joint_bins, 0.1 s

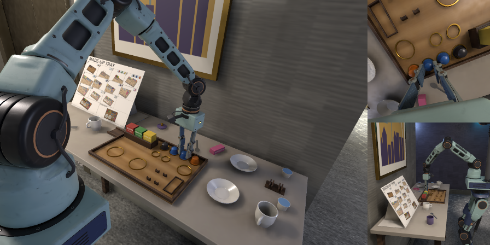R joints -27 52 -41 101 47 45 -30, 531 -24 38, 0 0 -100, 14 99 0, 27. Torso joints 411. Base. Camera -70 -339 521, 77 43 -46, 53 -84 10

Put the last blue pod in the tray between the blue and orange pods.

128 128 128 128 128 128 128 70 128 128 128 128
